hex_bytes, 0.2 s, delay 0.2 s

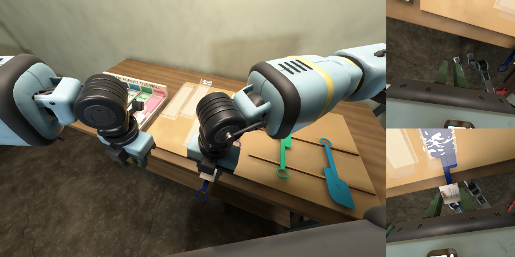R 45 380 172, 0 100 0, 93 0 -37, 41. L -147 357 188, 0 100 0, 93 0 -37, 16. Base. Head -8 49. Camera 436, 0 75 66, 100 0 0

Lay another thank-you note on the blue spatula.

80080288C7FE815800A56800800800800800800DBA800800800800800
